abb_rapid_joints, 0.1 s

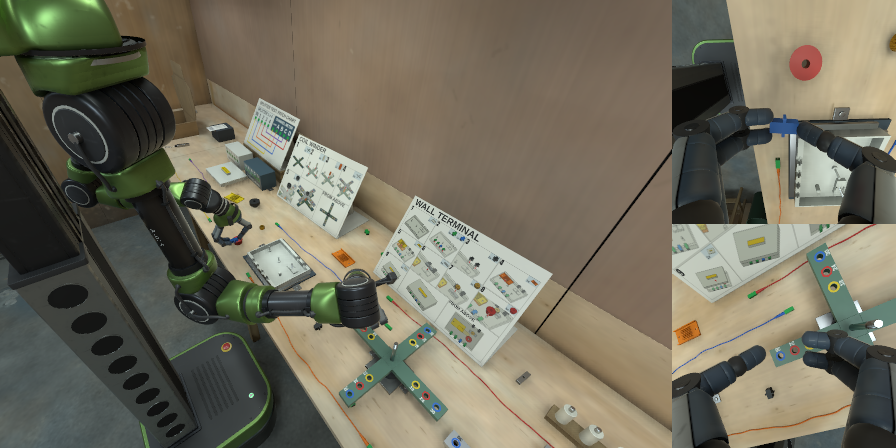R joints 52 2 109 60 -110 71, 444 -459 150, 47 1 -88, -31 -93 -18, 35, tips 0 -27 129, 12 26 131, -12 26 131. L joints -43 -31 128 -26 -64 -139, 288 88 59, 2 0 -100, 99 -11 2, 23, tips 0 21 129, 12 -19 130, -12 -19 130. Torso joints 695. Base. Camera 64 -772 780, 49 62 -61, 79 -61 2
T_ROB_R: MoveAbsJ [52.5,2.5,109.0,60.2,-109.6,71.4], vmax, fine, tool0;
T_ROB_R: g_MoveTo 35.5;
T_ROB_R: Set_thumb [0.0,-26.7,129.4];
T_ROB_R: Set_index [11.5,25.6,131.0];
T_ROB_R: Set_middle [-11.5,26.1,130.9];
T_ROB_L: MoveAbsJ [-43.0,-31.4,128.4,-25.7,-64.2,-139.1], vmax, fine, tool0;
T_ROB_L: g_MoveTo 22.7;
T_ROB_L: Set_thumb [0.0,21.2,128.5];
T_ROB_L: Set_index [11.5,-18.5,130.1];
T_ROB_L: Set_middle [-11.5,-18.6,130.1];
Set_torso [695.1];
Set_base [0.0,0.0,0.0];

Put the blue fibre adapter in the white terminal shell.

T_ROB_L: MoveAbsJ [-45.0,-29.6,128.5,-26.7,-67.2,-137.5], vmax, fine, tool0;
T_ROB_L: g_MoveTo 19.9;
T_ROB_L: Set_thumb [0.0,20.5,128.5];
T_ROB_L: Set_index [11.5,-17.5,130.0];
T_ROB_L: Set_middle [-11.5,-17.6,130.0];
